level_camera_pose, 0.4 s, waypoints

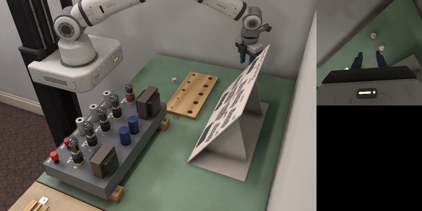R 346 699 1140, 7 98 16, 52 10 -85, 40. Base. Camera 795, -3 62 78, 100 6 0
R586675535507598516552510415040 B500500500

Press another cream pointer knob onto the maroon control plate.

R600686539511599509562500421040
